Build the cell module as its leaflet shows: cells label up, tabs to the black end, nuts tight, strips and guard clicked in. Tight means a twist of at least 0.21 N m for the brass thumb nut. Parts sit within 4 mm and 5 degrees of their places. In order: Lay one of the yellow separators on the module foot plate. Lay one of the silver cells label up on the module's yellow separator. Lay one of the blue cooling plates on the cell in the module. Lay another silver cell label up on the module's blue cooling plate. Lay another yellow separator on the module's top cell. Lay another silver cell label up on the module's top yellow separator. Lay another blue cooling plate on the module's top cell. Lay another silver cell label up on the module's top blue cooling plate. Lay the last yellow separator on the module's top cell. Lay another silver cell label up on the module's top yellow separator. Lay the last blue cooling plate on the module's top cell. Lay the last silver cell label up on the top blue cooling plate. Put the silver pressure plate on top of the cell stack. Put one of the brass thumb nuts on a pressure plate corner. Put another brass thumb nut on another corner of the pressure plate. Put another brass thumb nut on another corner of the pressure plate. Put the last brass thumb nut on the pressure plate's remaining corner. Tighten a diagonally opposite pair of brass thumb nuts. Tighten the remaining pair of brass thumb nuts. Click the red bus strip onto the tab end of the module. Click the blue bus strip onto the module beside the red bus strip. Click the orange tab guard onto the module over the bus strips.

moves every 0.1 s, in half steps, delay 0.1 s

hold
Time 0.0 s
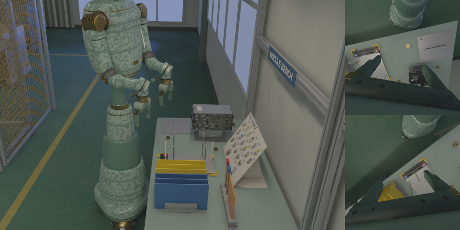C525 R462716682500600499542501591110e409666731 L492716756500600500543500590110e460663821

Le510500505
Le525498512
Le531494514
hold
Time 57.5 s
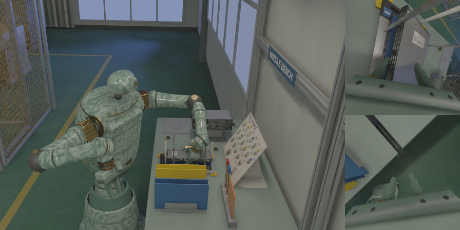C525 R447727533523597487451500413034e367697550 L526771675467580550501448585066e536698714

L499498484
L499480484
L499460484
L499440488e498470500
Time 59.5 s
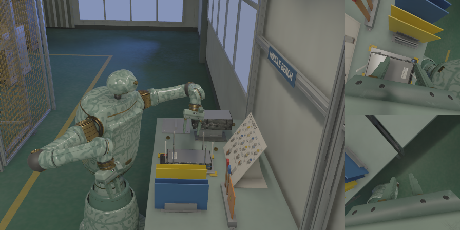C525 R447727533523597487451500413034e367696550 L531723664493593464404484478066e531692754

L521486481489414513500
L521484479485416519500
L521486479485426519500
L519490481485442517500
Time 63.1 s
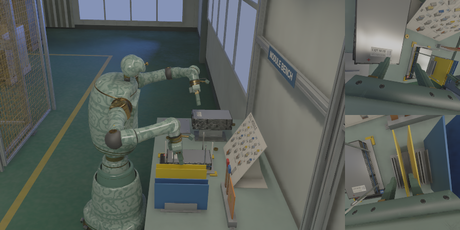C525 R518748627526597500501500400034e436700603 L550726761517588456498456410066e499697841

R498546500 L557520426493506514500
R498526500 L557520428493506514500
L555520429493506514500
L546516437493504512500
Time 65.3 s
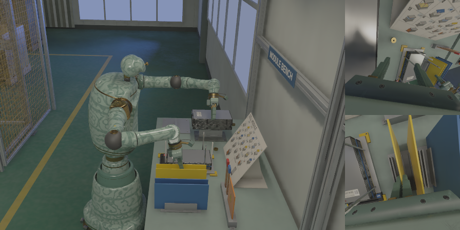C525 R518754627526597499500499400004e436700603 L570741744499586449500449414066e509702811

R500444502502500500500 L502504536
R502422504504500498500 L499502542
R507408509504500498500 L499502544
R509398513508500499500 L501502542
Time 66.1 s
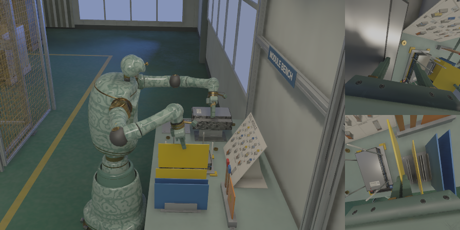C525 R522720633526596513500514401004e446694604 L570741756499586449500449414066e508702820

R534448570548500497500e526482508 L499452516496498498500e495486518
R530464586548500497500 L499462548484492493500e482496567
R525478602546500499500 L499478580477488488500e468524598
R517496607536500498500 L498490594473488488500
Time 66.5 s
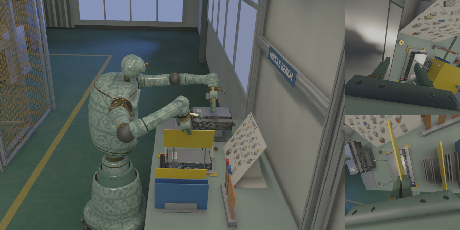C525 R529710650526585546500547412004e452691606 L570734763505582443501443418066e504703832

R509514605526500498500 L498494594471488488500
R504536590522500499500 L498496592471486488500
R501554576518500499500 L498496594471486488500
R501570552510500499500 L498494594471488488500
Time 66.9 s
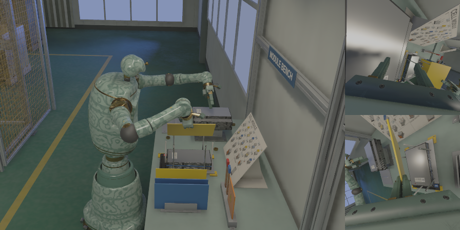C525 R531715671526574561500564423004e454694606 L570732784519567428502427432066e492712850

R498578530506500500500 L498496594471488488500
R497576514 L498504588467486488500
R495566508 L499516576462488492500
R496538504 L499536552456494495500
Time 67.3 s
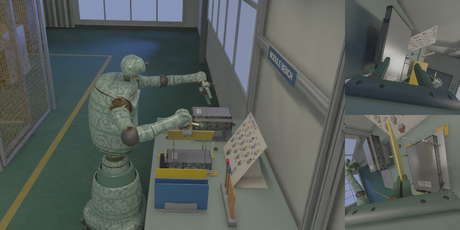C525 R531732677526572564500567425004e454698606 L569733804532546417501412452066e480720860

R498512500 L500552530452496497500
L501558514454498499500
L500550506462500502500
L500530500476500500500
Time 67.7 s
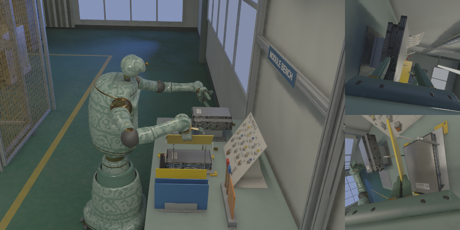C525 R531735678526572564500566425004e454699606 L570744810535516408500401483066e478732855

L500510500
R498498500
hold
hold
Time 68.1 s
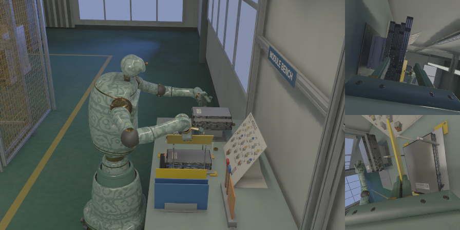C525 R531735678526572564500566425004e454699606 L570746810535509407500400490066e479734854

hold
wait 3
R495516510502500500500 L503500484496500500500
R493536518 L508500470492502499500
R495542520 L510502467492502501500
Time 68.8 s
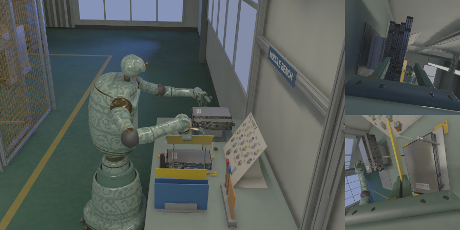C525 R531738679526572564500567425004e455700606 L570746808535507407500400492066e480735852

R497540520502500500500 L510502467492500501500
R497532516 L510502467490500499500
R497524510e508498503 L510502471492502499500
R500512504 L505500482
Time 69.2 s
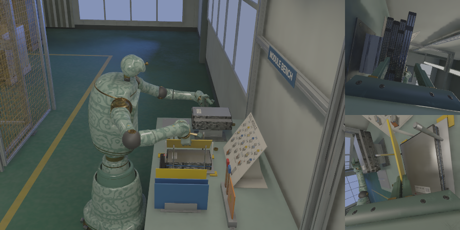C525 R530746683526572565500567426004e456701607 L573747801534501406500400499066e483737847

R500500502 L500500494498500500500
L498498500
hold
R498500500500500500530 L498498500500500500460
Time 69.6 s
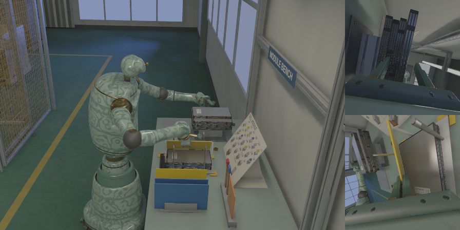C525 R530747683526572565500567426004e457701607 L574747799534500406500400500066e483738847

L498498500500500500460
L500498502500500500460
L500500502500500500474
hold
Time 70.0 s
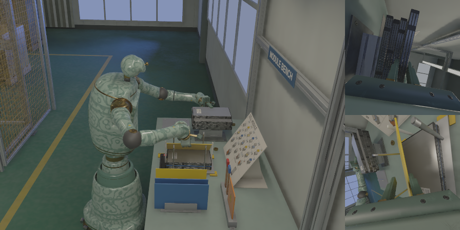C525 R530748683526572565500567426034e457701607 L574747799533500406500400500020e483738847

hold
R498502498
R499520488494500500500
R499540478488500499500 L498492500
R498548474486500499500 L494472498504500500500
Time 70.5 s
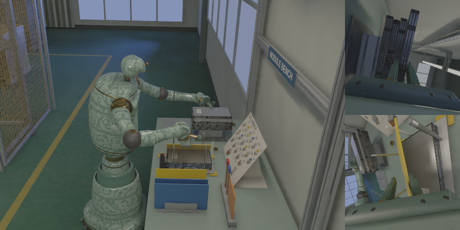C525 R530751681526574562500565424034e456701607 L574747799533500406500400500020e483738847

R498552476486500501500 L486450493510500499500
R495554478486500501500 L471432486516500499500
R495552480486500499500 L457420479524502500500
R496538476490500499500 L450420469528502498500
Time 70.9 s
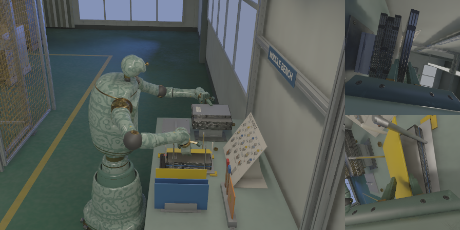C525 R530763676526580554500556417034e457703607 L570739797535515408501401484020e478731857

R498524472494500500500 L449426459526502498500
R498514474 L448438440520504497500
R497504480 L451448425516504497500
R497488480 L452460413512502499500
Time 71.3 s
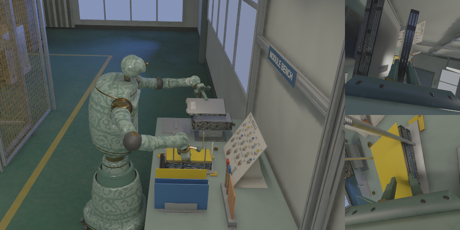C525 R530768671526582551500553415034e456704606 L560726786535537414501408461020e476720863

R497470480 L454466409508502499500
R497440484 L454470407506504498500
R497416486 L456470407506504500500
R497402482498500500500 L456468407506504500500
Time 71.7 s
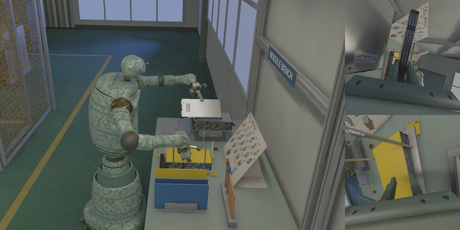C525 R530759667527582551500553415034e452701605 L551722766535547419501413450020e483716859

R496402474496500500500 L454468407508504499500
R488424445488500501500 L454470407508504499500
R481452417482500501500 L456470407506504498500
R478478400478500501500 L458472407506502498500
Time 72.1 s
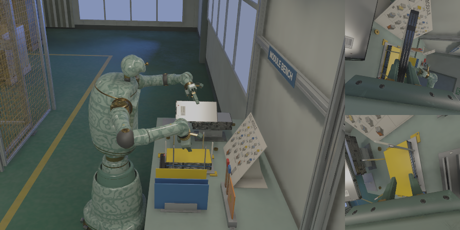C525 R529741657527585546500547412034e446698604 L542717746534556424500420441020e495709847

R477496392474500502500 L462474405506502500500
R477502388472500502500 L466476404506504500500
R477502388474500500500 L472480402504502500500
R475502390474500500500 L478484400502502500500
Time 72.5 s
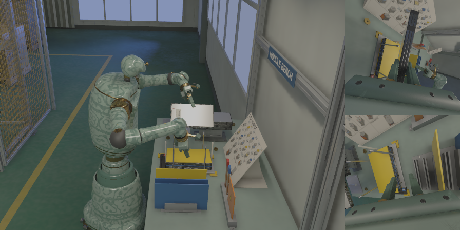C525 R525740634527592529500530405034e439699603 L535714725534563430500426433020e505701828

R475504388472500502500 L484488401502502500500
R477502388472500502500 L488504407500502498500
R477502392472500500500 L491524419500502498500
R478500404476500500500 L492548441
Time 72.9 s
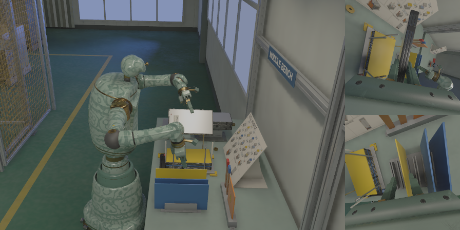C525 R520740609526596511500511401034e434699602 L533716703534566433500429430020e510698808

R481500423480500501500 L494562464
R489500457 L497568484
R495498486494500502500 L498558494
R498498498 L498532500
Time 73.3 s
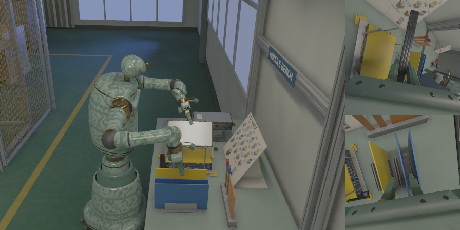C525 R518741596526597500500500400034e432699602 L532730695534566433499429429020e510708803

hold
hold
hold
hold
hold
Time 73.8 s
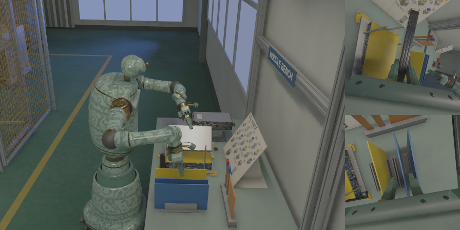C525 R518741596526597499500499400034e432699602 L532734695533567433499429429020e510709804

R498516502 L496514494494498500500
R498532502 L497534488
R498540500 L495544486494500500500
R496542500 L497538488
